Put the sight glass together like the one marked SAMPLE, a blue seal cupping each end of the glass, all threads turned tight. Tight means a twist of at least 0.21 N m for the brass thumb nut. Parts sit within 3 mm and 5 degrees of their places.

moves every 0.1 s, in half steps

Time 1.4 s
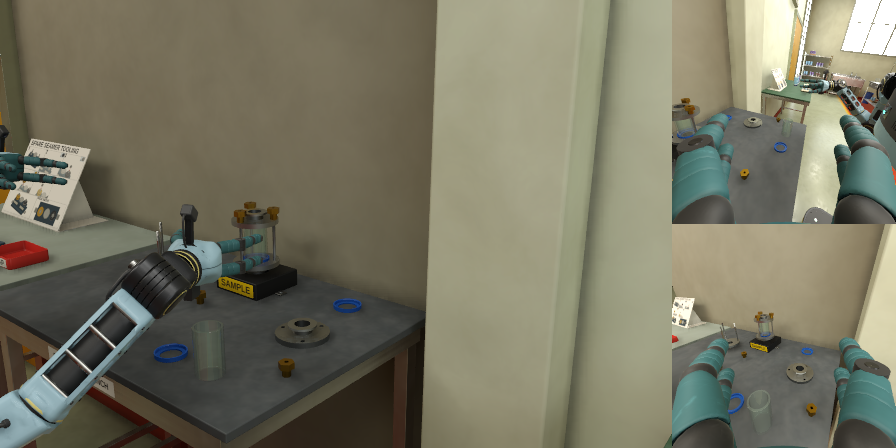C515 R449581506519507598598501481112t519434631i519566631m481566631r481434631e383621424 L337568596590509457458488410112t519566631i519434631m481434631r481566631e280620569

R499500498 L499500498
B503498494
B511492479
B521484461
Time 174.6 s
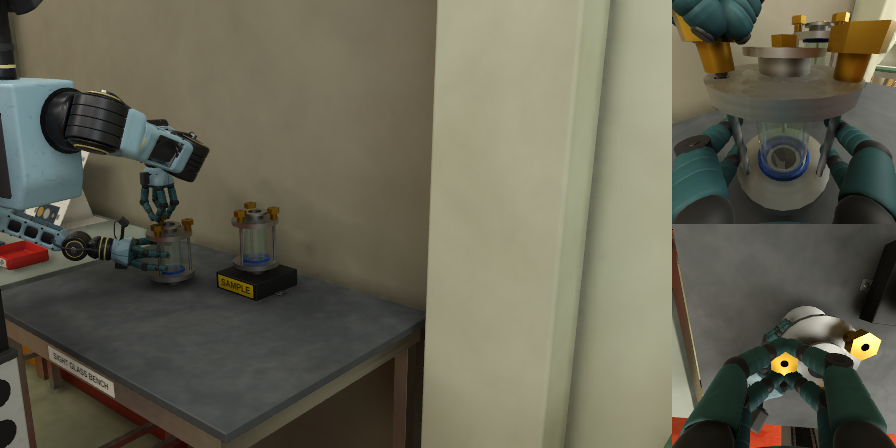C515 R380610672499600500579500438000t520498630i519507630m481506630r481494630e414559602 L384635661597517516517500401085t519550632i519449632m481449632r481550632e265588637

R499498494500644500500
R499498494499644498500
R499498494499644498500
R499498494500644500500
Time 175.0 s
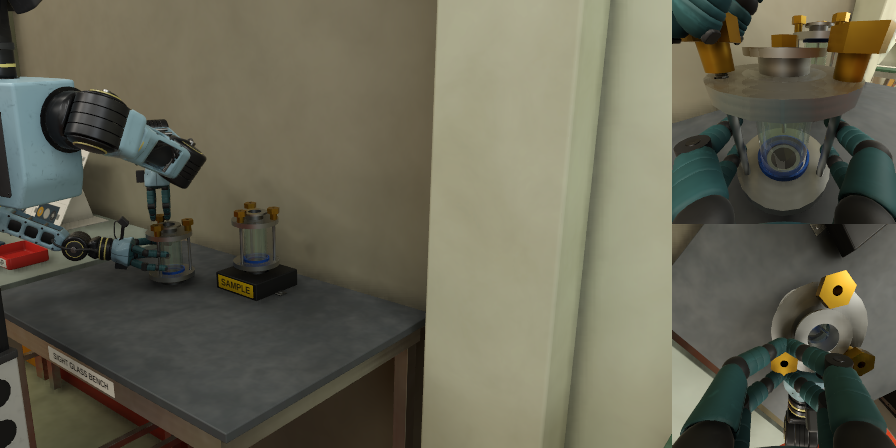C515 R380610672500600500511500401000t520498630i519507630m481506630r481493630e411562602 L384635661597517517517500401085t519550632i519449632m481449632r481550632e266588637

R499498494500644500500
R499498494500644500500
R500498496500644500500
R500498496500644500500e497500502
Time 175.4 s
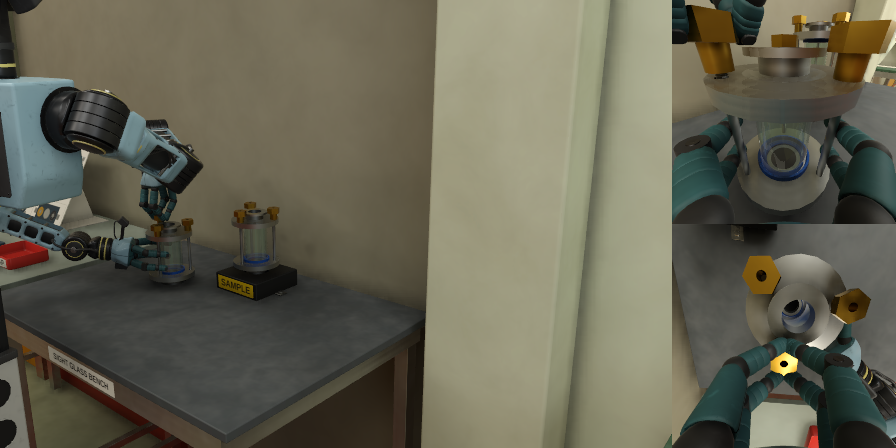C515 R380610672500600500437500422000t520498630i519506630m481506630r481493630e410565601 L384635661597517517517500401085t519550632i519449632m481449632r481550632e266588637

R500498496500644500500
R500498496500644500500e502496503
R500498496500646500500
R500498496500646500500
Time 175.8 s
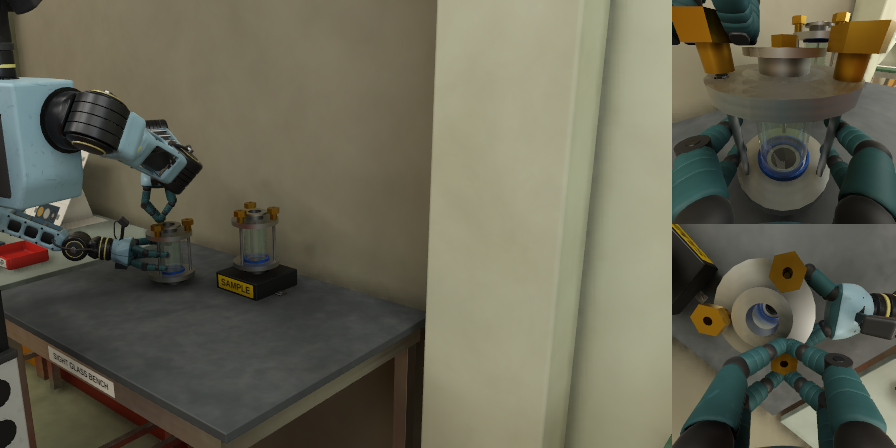C515 R380610672500600500400500490000t520498630i519506630m481506630r481493630e409565601 L384635661597517517517500401085t519550632i519449632m481449632r481550632e265588637

R500498496500644500500
R500496496501636502500
R500496496501600502500
R500498496500558500500
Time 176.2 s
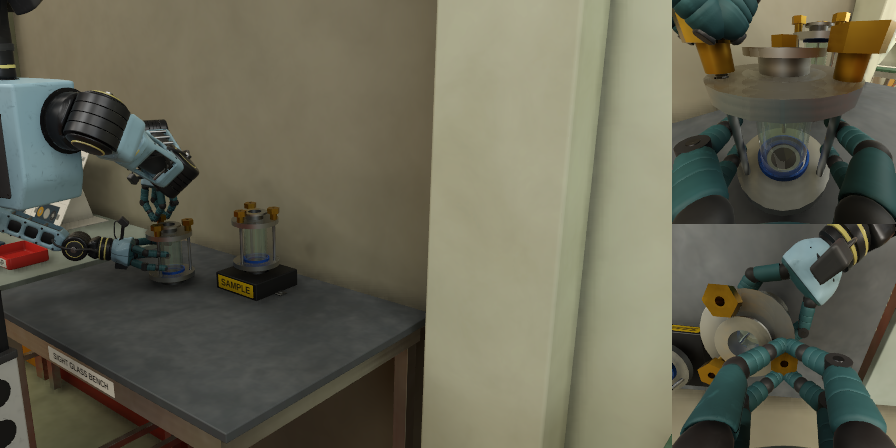C515 R380610671500600500420500560000t520498630i519507630m481506630r481493630e407567601 L384635661597517517517500401085t519550632i519449632m481449632r481550632e265588637

hold
hold
hold
hold
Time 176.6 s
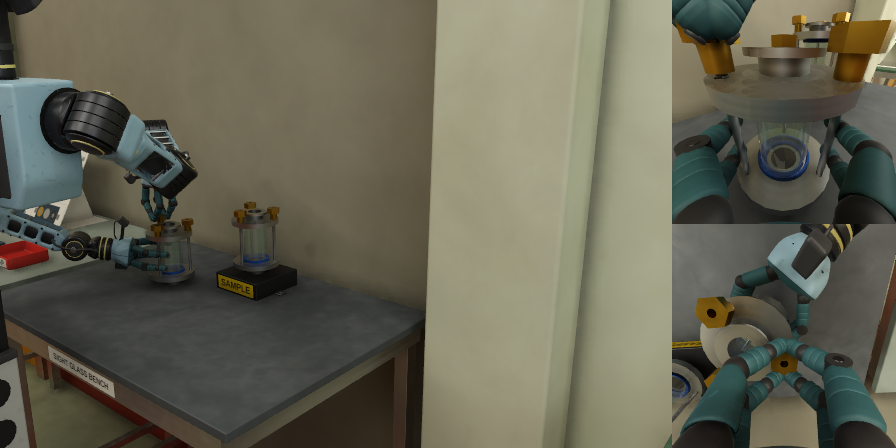C515 R380611671500600500426500568000t520498630i519507630m481506630r481493630e407568601 L384635661597517517517500401085t519550632i519449632m481449632r481550632e265588637

R500496496t499508495i500486492m500486492r500514492
Rt499498499i500496497m500496497r500504497
R500496496500498500500t499487501i500508500m500508500r500493500
R500494496500492500500t499484502i500511501m500512501r500489501
R500494496500472500500t499484501i500512501m500513501r500488501
